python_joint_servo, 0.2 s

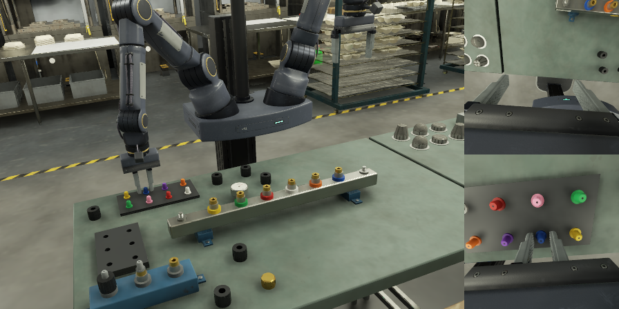R joints 40 33 -11 111 -20 22 -31, 306 -471 849, 0 0 -100, 0 -100 0, 27. L joints -12 7 4 97 -20 82 19, 395 207 1186, 0 0 -100, 0 -100 0, 110. Torso joints 585. Base. Camera 1429 -552 1437, -86 29 -41, 34 94 -7
right.servo_j([0.694, 0.579, -0.188, 1.936, -0.341, 0.392, -0.542])
right.gripper.move(0.027)
left.servo_j([-0.201, 0.126, 0.064, 1.694, -0.349, 1.427, 0.334])
left.gripper.move(0.110)
torso.move(0.585)
base.move(0.000, 0.000, 0.000)

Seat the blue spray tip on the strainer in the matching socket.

right.servo_j([0.693, 0.581, -0.189, 1.936, -0.341, 0.392, -0.542])
right.gripper.move(0.007)
